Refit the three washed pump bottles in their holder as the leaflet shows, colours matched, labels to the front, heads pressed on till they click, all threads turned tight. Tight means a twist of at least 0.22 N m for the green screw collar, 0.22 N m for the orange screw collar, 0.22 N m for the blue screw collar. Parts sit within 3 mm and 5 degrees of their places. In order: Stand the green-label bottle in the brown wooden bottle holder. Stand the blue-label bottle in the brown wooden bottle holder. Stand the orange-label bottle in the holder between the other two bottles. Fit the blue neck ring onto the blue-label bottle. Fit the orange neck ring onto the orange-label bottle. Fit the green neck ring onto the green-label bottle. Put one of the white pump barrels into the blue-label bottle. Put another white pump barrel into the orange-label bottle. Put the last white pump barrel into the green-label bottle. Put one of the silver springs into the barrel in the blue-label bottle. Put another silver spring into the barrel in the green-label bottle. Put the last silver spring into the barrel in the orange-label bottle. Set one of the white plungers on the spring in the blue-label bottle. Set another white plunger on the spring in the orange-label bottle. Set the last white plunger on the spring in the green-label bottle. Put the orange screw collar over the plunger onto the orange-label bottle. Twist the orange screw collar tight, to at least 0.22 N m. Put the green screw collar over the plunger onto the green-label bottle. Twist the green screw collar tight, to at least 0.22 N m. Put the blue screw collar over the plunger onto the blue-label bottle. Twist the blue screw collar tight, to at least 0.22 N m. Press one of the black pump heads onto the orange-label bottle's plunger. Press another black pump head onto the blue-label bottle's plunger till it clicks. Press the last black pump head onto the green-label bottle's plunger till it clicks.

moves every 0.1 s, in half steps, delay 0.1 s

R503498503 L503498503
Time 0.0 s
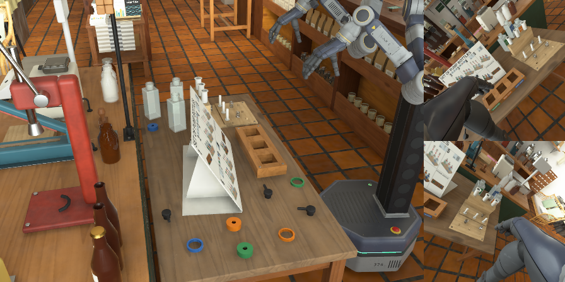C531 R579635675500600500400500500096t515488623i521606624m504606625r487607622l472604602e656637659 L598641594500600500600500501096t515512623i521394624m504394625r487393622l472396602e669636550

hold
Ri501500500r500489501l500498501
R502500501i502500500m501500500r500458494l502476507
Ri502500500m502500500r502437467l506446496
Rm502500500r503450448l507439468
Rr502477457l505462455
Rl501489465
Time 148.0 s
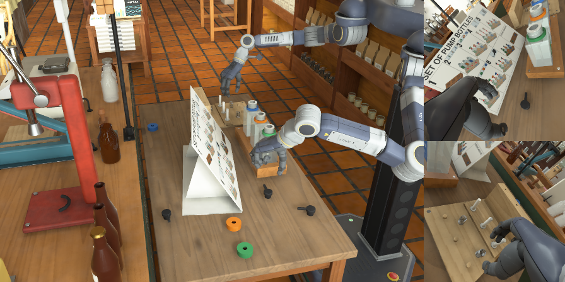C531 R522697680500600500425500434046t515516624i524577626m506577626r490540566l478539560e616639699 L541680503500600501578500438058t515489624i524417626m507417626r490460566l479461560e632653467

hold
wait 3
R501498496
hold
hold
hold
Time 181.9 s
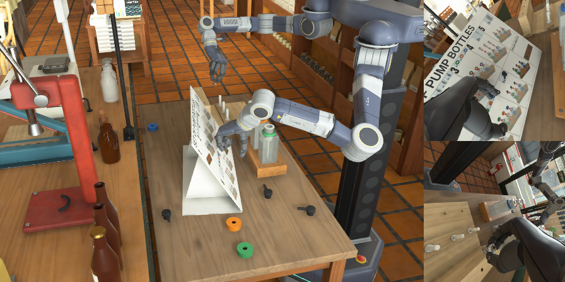C531 R503671659475594477569500427011t515534624i523561625m506559625r490542557l478541552e565628717 L515680528500600501578500438058t515489624i524417626m507417626r490460566l479461560e605653492

R560478386498494499500e483504488
R562480386498494499500e471500479
R562480386498494499500e465494474
R560478386497494501500e454492462
R560478388499494502500e450490456
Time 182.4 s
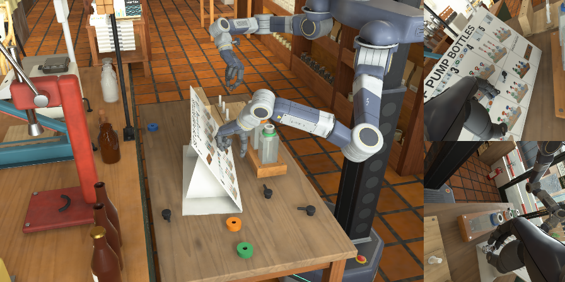C531 R520666628477594476572500431011t515534623i524561625m506559625r490542556l478541551e559627713 L515680528500600501578500438058t515489624i524417626m507417626r490460566l479461560e605653492

R560478388500494500500e443486445
R560478388498494499500e440480436
R558478391e442478426
R556482397498496499500e447480423
R545492416498494499500e459486432
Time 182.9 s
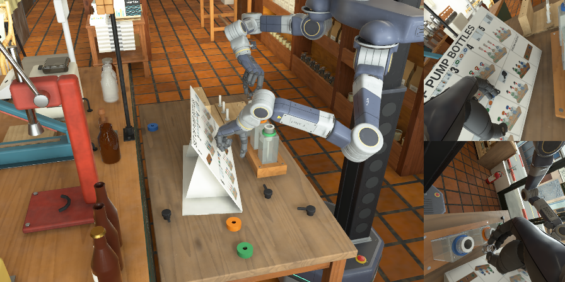C531 R534661599478594475576500435011t515534623i524561625m506559625r490542556l478541551e543622697 L515680528500600501578500438058t515489624i524417626m507417626r490460566l479461560e605653493

R535504438
R522522463497498501500
R511536483499498502500
R504526495
hold
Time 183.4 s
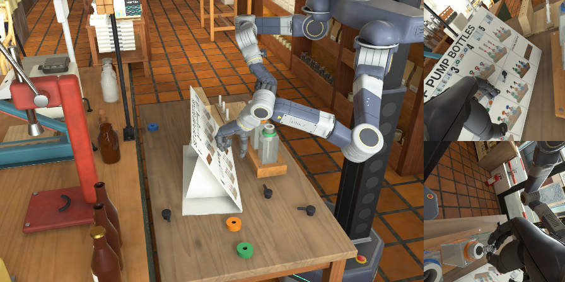C531 R544663581478594474578500437011t515534623i524561625m506559625r490542556l478541551e536622684 L515680528500600501578500438058t515489624i524417626m507417626r490460566l479461560e605653492

hold
hold
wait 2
R501500504
hold
hold
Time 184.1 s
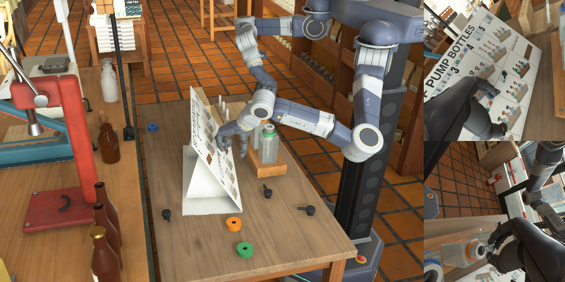C531 R544665581478594474578500437011t515534623i524561625m506559625r490542556l478541551e537623684 L515680528500600501578500438058t515489624i524417626m507417626r490460566l479461560e605653492

hold
R501500503501500496500
R497500501504500489500
R496502501504500489500
R497504501502500494500
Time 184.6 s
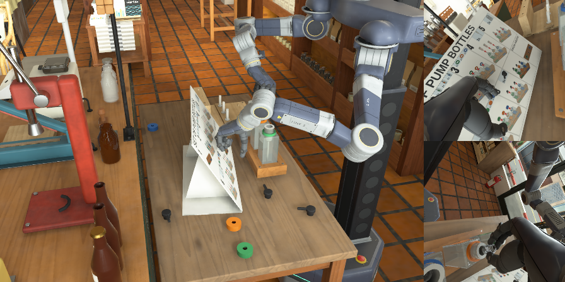C531 R543665581483596476578498437011t515534623i524561625m506559625r490542556l478541551e536623684 L515680528500600501578500438058t515489624i524417626m507417626r490460566l479461560e605653492

R500506500
R502506501
R504508501
R504508501e500500500
R501508503
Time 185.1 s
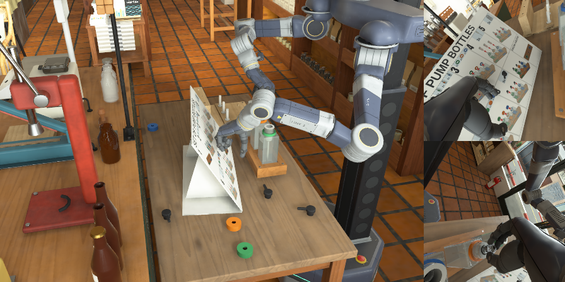C531 R543667581485596476578497437011t515534623i524561625m506559625r490542556l478541551e536625683 L515680528500600501578500438058t515489624i524417626m507417626r490460566l479461560e605653492

R501508503
R501508503
R502508501
R502508501
hold
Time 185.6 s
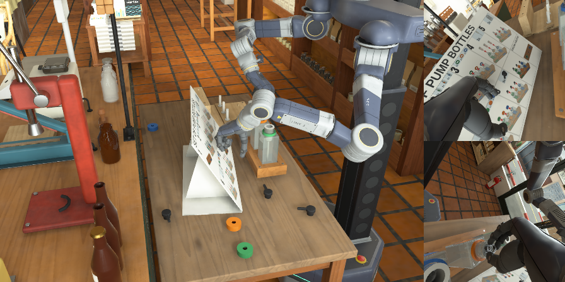C531 R543670581485596476578497437011t515534623i524561625m506559625r490542556l478541551e537626683 L515680528500600501578500438058t515489624i524417626m507417626r490460566l479461560e605653492

hold
Rt501507498i499497499m500497499
R501502503t500502500i500499500m500499500
Rt500499500i500501500m500501500
Rt500498500i500502500m500502500
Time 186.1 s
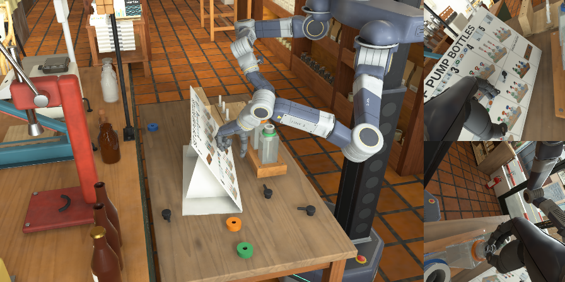C531 R543670581485596476578497437012t515533624i524561625m506560625r490542556l478541551e537626683 L515680528500600501578500438058t515489624i524417626m507417626r490460566l479461560e605653492

Rt500497500i500504500m500503500
R501496503t500496500i500505501m500504500
R501478504500504500500t500495500i500508501m500506500r500500503l500499502
R497462509501510498500m500505500r500499504l501498506e500478511
R488468528501516496500t501497500i500502500m500504500r500500505e509478529
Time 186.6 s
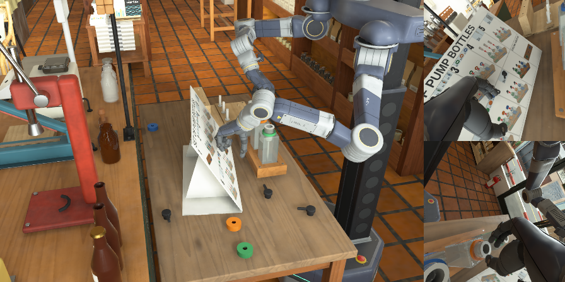C531 R543667582485596476576496436024t514527624i524567625m506566625r490542558l478541553e537625683 L515680528500600501578500438058t515489624i524417626m507417626r490460566l479461560e605653492

R477484547499520496500r500499504l500499502e522490551
R465498573500526494500r500500503l500500502
R454506592503532492500
R448510604503534492500r500500502e560510581
R444510609503536492500l500500502e566506577
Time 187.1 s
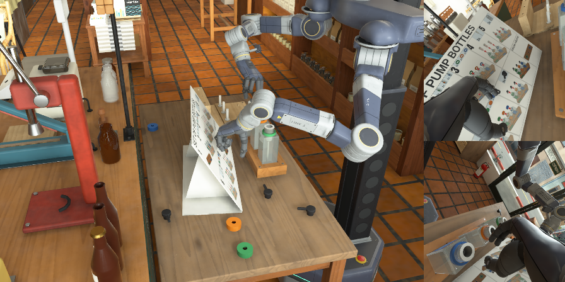C531 R533665600485597481558494419028t515525624i524568625m506569625r490542563l479539558e545624699 L515680528500600501578500438058t515489624i524417626m507417626r490460566l479461560e605653492

R441510611503536492500e565504566
R441512611505536493500r500499501e561504554
R443512611505536493500r500499501e557502544
R443510611503536492500r500499501e551502535
R442510609503538492500e542502526
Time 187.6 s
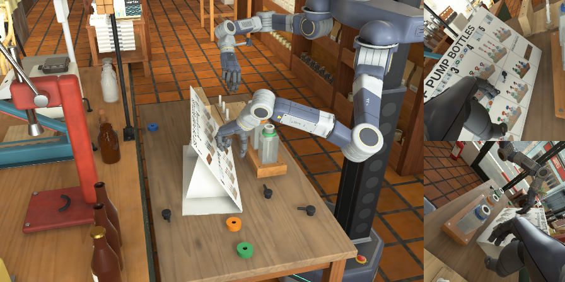C531 R517668631487598489526493404028t515525624i524568625m506569625r490541565l478539560e563625717 L515680528500600501578500438058t515489624i524417626m507417626r490460566l479461560e605653492

R442512609503538491500r500500501e535496521
R441512611503536491500e526492516
R441510611505536493500e519492511
R442510609505536493500e509494505
R442510609505536493500e502498501
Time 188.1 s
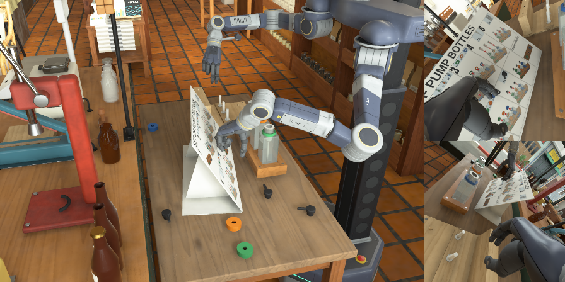C531 R500672662492600495490494401028t515525624i524568625m506569625r490540566l478539560e573625722 L515680528500600501578500438058t515489624i524417626m507417626r490460566l479461560e605653492

R444510607505536493500e492494497
R447508600503534492500e483488494
R455508584502528494500
R467510562503522497500
R482518538503518497500
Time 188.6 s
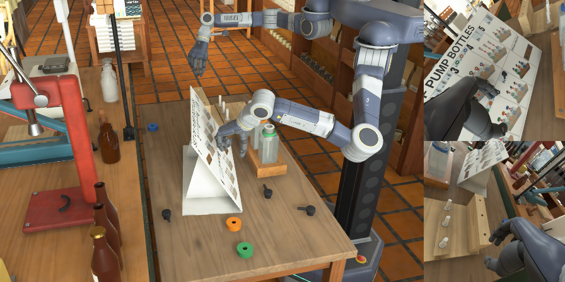C531 R486675689499600498460498408028t515525624i524568625m506569625r490540566l478539560e571623722 L515680528500600501578500438058t515489624i524417626m507417626r490460566l479461560e605653492

R491524520503514499500
R497516508502508501500
hold
hold
hold
hold
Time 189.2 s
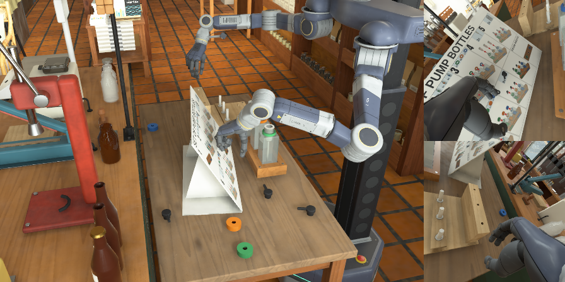C531 R483679693499600500452499412028t515525624i524568625m506569625r490540566l478539560e570625721 L515680528500600501578500438058t515489624i524417626m507417626r490460566l479461560e605653492

hold
R503498497
hold
hold
R503498499
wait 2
B493506500
B482517500
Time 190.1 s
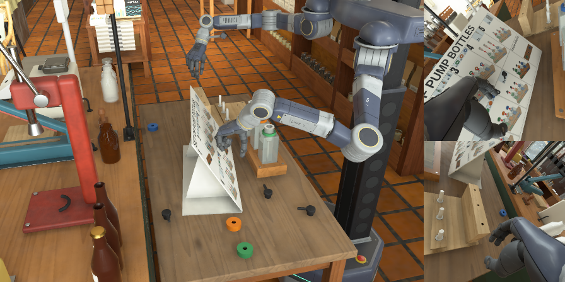C531 R484679693499600500452500412028t515525624i524568625m506569625r490540566l478539560e570625721 L515680528500600501578500438058t515489624i524417626m507417626r490460566l479461560e605653492

B471527500
B465533500
B463534501
B468530501
B478521500
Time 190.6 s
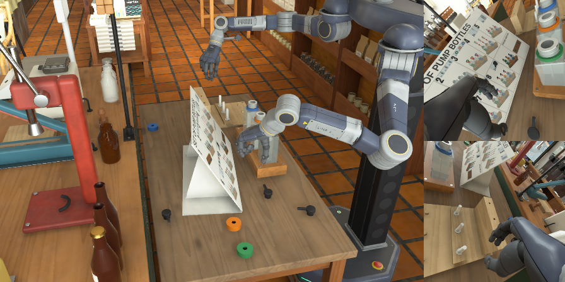C531 R502678681499600500452500412028t515525624i524568625m506569625r490540566l478539560e588625710 L534679516500600501578501438058t515489624i524417626m507417626r490460566l479461560e623653481

B490509500
R491508507499500497500
hold
hold
R508494496
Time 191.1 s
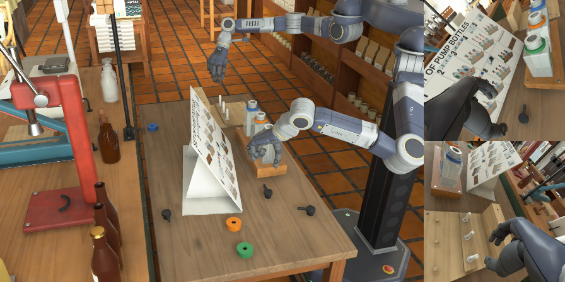C531 R508679677500600500452500412028t515525624i524568625m506569625r490540566l478539560e594625705 L540680513500600501578500438058t515489624i524417626m507417626r490460566l479461560e629653477

hold
hold
hold
hold
hold
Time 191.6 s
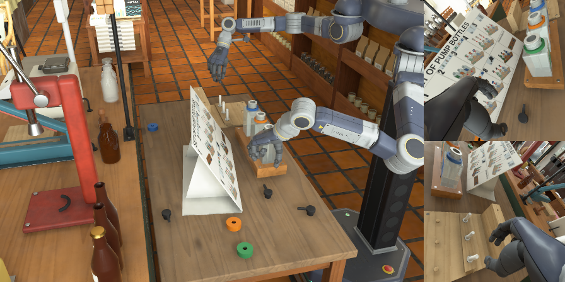C531 R509678677500600500453500412028t515525624i524568625m506569625r490540566l478539560e594625706 L540680513500600501578500438058t515489624i524417626m507417626r490460566l479461560e630653477

R502512501t500501500i500499500m500499500
R504528499t500502500r500500499
R504546499t500501500r499500500
R501556503t500503500i500498500m500498500r500500499
R501556503t500498500i500501500m501500500r500500501e495526490
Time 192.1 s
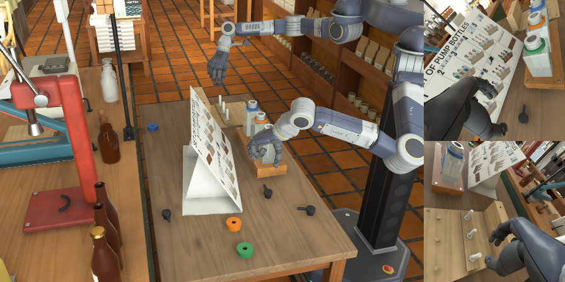C531 R508683678500600500453500412026t515527624i524567625m506568625r490540566l478539560e594628705 L540680513500600501578500438058t515489624i524417626m507417626r490460566l479461560e630653477

R502552501t500499500i500501500e493520491
R502544501i500501500m500501500
R503538499
R502530501
R503524499
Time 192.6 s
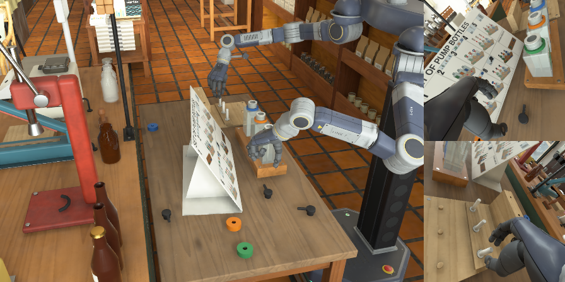C531 R508698678500600500453500412026t515526624i524568625m507568625r490540567l478539560e593635702 L540680513500600501578500438058t515489624i524417626m507417626r490460566l479461560e630653477

R503512499
hold
hold
Rt500503500i500496500m500496500
Rm500495500
Rt500503500i500495500
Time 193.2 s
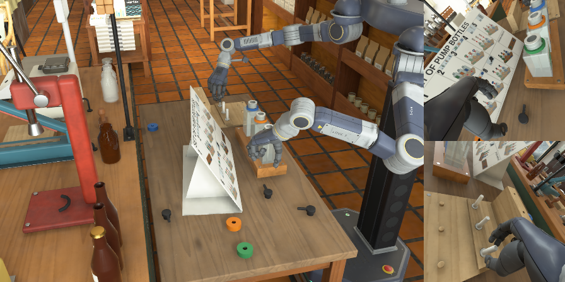C531 R508702678500600500453500412023t515528624i524566625m506566625r490540567l478539560e593637702 L540680513500600501578500438058t515489624i524417626m507417626r490460566l479461560e630653477

Rt500503500i500495500m500495500
Ri500495500m500495500
Rt500503500i500495500m500495500
Rt500503500i500495500m500495500
Rt500503500i500495500m500495500
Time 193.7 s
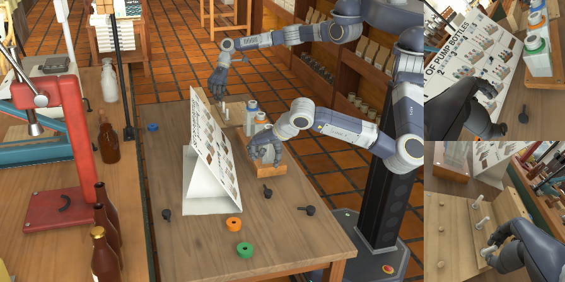C531 R508702678500600500453500412011t515532624i524558625m506558625r490540567l478539560e593637702 L540680513500600501578500438058t515489624i524417626m507417626r490460566l479461560e630653477

Rt499503501i500495500m500495500
Rt499503501i500495500m500495500
Rt500502499i499499499m500499499r500500499
Rt501507497i499498498m500498498r500500498l501500498
Rt501512495i499496498m500496497r500500497
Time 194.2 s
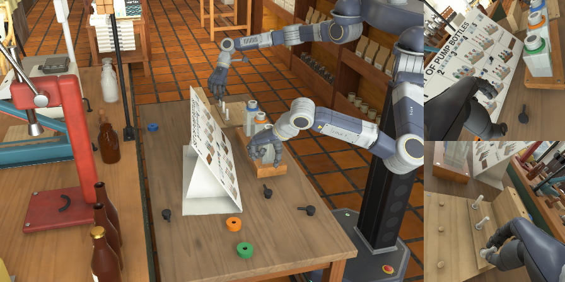C531 R508702678500600500453500412006t515533625i524553625m506554626r490540566l478539560e593637702 L540680513500600501578500438058t515489624i524417626m507417626r490460566l479461560e630653477

Rt501510497i499496499r500500497l501500497
Rt501506498i499497499m499496498r500500497
Rr500500497l501500498
R502496501r500500497l500500498
R502484501r500500497l500500498
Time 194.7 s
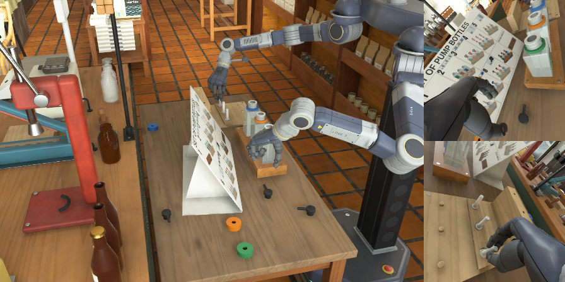C531 R508702678500600500453500412004t516535624i523554625m506554625r490540562l479539556e593637702 L540680513500600501578500438058t515489624i524417626m507417626r490460566l479461560e630653477

R503470499
R504456495t500507498i499496499r500501497l500501498
R506446489500498500500e503470510
R513438471500496500500e506466513
R523434447500494500500r500501498l500501498e512468515
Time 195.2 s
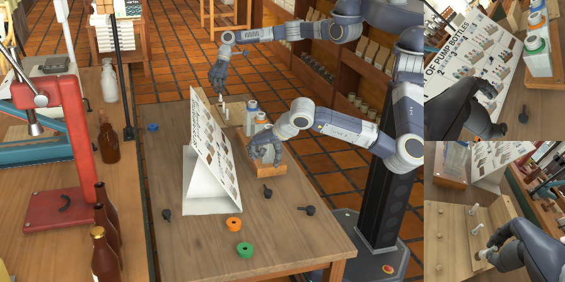C531 R509692676500600500453500412004t516535624i523554625m506554625r490541558l479540553e594633704 L540680513500600501578500438058t515489624i524417626m507417626r490460566l479461560e630653477

R535440421500494500500e516474514
R543446403500494500500e515476512
R546448395500494500500t500507498r499502499e505470508
R546448395500494500500e493470502
R545450393498494499500t500508497i499495498e486468497
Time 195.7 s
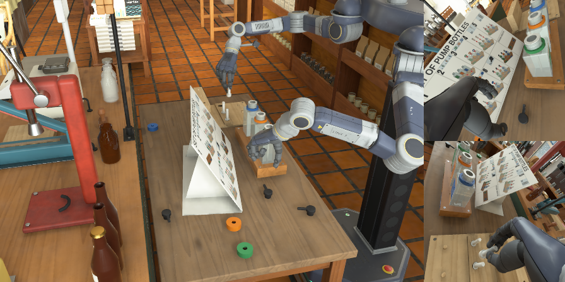C531 R519676652500600501459500409004t515535624i523554625m506554625r490542556l478541551e598624708 L540680513500600501578500438058t515489624i524417626m507417626r490460566l479461560e630653477

R546450391498494499500t500507498i499496498e477464492
R547450394498494499500e472464488
R546448395498494499500e466464483
R545450399500494500500e458464474
R540456406500494500500e456462469
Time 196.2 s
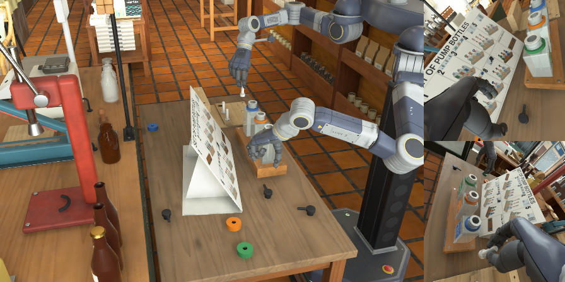C531 R531662623500600500464500407004t515535623i523553625m506554625r490543556l478541551e592614705 L540680513500600501578500438058t515489624i524417626m507417626r490460566l479461560e630653477

R534464423498494499500e463466472
R528474440
R518496462499498502500
R511514481499498502500
R505512491498498499500
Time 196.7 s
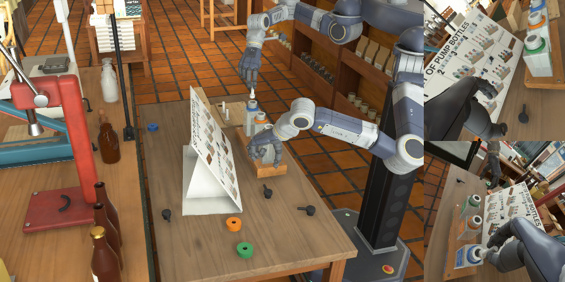C531 R538656606500600500467500405004t515535623i523553625m506554625r490543556l478541551e583606699 L540680513500600501578500438058t515489624i524417626m507417626r490460566l479461560e630653477

hold
hold
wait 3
R501500503
hold
hold
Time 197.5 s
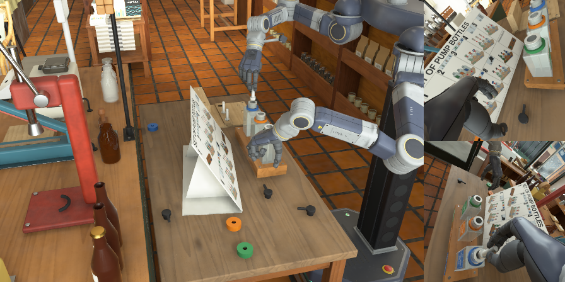C531 R538658605500600500468500405004t515535623i523553625m506554625r490543556l478541551e583607698 L540680513500600501578500438058t515489624i524417626m507417626r490460566l479461560e630653477

hold
R504500501
R504500501497500501500
R504502501495500502500
R504504501
R504506501i500497499
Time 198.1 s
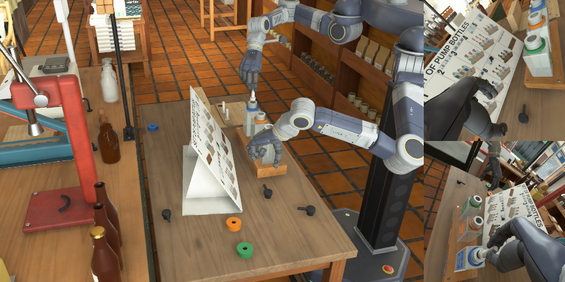C531 R539659605499600497468497405004t515535623i523553625m506554625r490543556l478541551e584609699 L540680513500600501578500438058t515489624i524417626m507417626r490460566l479461560e630653477

R503508499
R503508499
R502510501
R502510501
R502510501
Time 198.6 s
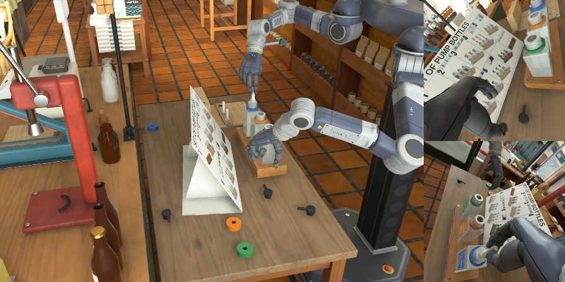C531 R539661605499600497468497405003t515535623i524553625m506554625r490543556l478541551e584610700 L540680513500600501578500438058t515489624i524417626m507417626r490460566l479461560e630653477

R502510501
R502508501
R502508501
R502510501
R502510501e497496497
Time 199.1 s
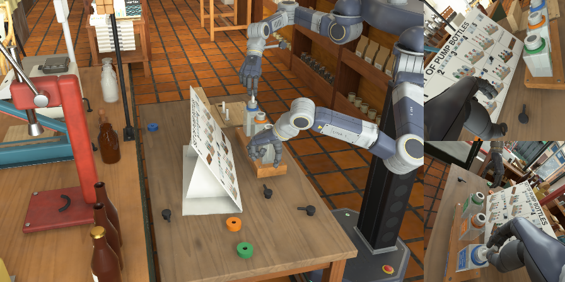C531 R539664605499600497468497405003t515535623i524553625m506554625r490543556l478541551e584612700 L540680513500600501578500438058t515489624i524417626m507417626r490460566l479461560e630653477

R502510501e498498499
R502506501
hold
hold
hold
R503500499t500505498i499498499m500497499
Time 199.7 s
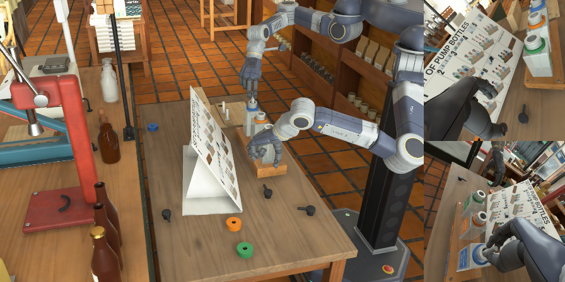C531 R539666605499600497468497405003t515535623i524553625m506554625r490543556l478541551e584612700 L540680513500600501578500438058t515489624i524417626m507417626r490460566l479461560e630653477

Rt500502500i500499500m500499500
R504500501t500499500i500501500m500501500
Rt500498500i500502500m500502500
R502498501t500497500i500504500m500503500
R502494501t500496500i500505500m500504500
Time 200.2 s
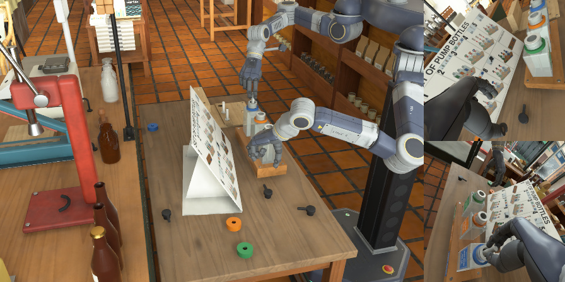C531 R539666605499600497468497405006t515533624i524554625m506555625r490543556l478541551e584612700 L540680513500600501578500438058t515489624i524417626m507417626r490460566l479461560e630653477

R502476501t500492500i500511500m500511500r500498504l500500503
R502456501t500495500r500499504l500499503
R501444504i500507500r500498507l501498506
R498444512m501502500r500500504l501499503e501474496
R489464526r500500503l500500503e508484503
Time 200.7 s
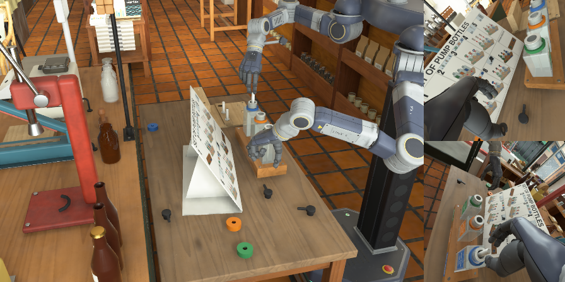C531 R539658606499600497468497405025t515526624i524566625m506567625r490541560l478540555e584609700 L540680513500600501578500438058t515489624i524417626m507417626r490460566l479461560e630653477

R481492540501500498500r500500502l500500502
R475520557r500500502
R469542568502500501500r500500502
R465554581l501500501e526538518
R462560588r500499501e521540512
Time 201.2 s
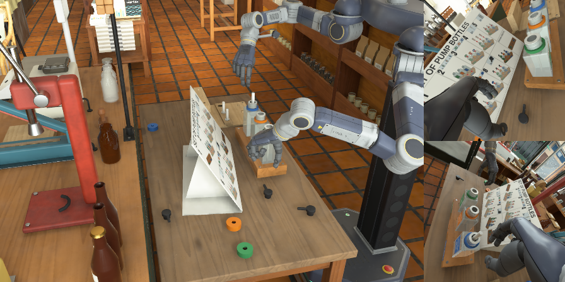C531 R532658618500600498468498405026t515526624i524567625m507567625r490541565l478540558e589612703 L540680513500600501578500438058t515489624i524417626m507417626r490460566l479461560e630653477

R459562589r500499501e518542509
R457562589502500501500
R459562589
R460560588
R463554580503500499500e491524490
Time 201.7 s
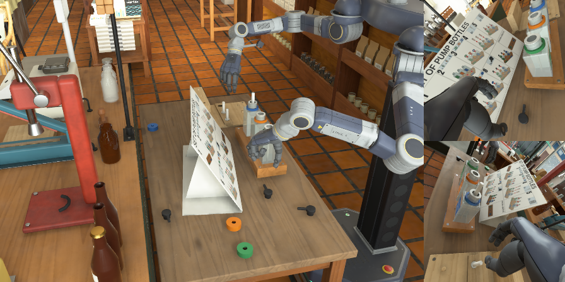C531 R521676643500600499468499405026t515526624i524567625m507567625r490540566l479540559e594624705 L540680513500600501578500438058t515489624i524417626m507417626r490460566l479461560e630653477

R469548569e485514488
R477536553
R485526537
R493512519
hold
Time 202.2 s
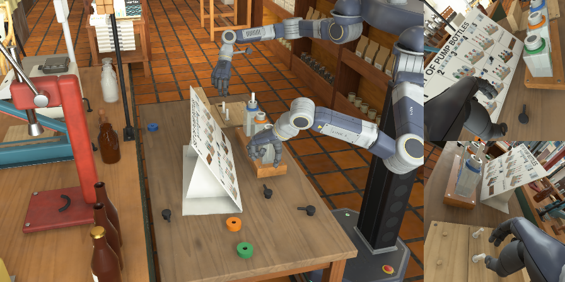C531 R512688660501600499468500405026t515526624i524567625m507567625r490540566l479540559e592630703 L540680513500600501578500438058t515489624i524417626m507417626r490460566l479461560e630653477

hold
hold
R500498500
hold
R503504499
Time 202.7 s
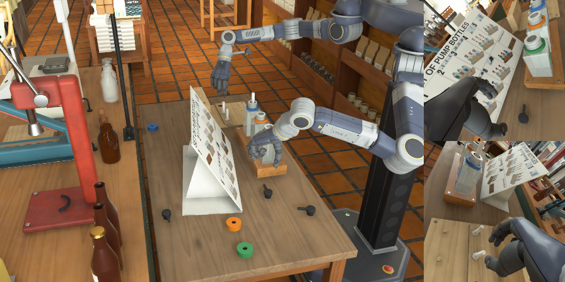C531 R512689661500600500468500405026t515526624i524567625m507567625r490540566l479540559e592630703 L540680513500600501578500438058t515489624i524417626m507417626r490460566l479461560e630653477

R503516499
R502528501
R500536500
R501538498
R503534499e496512492
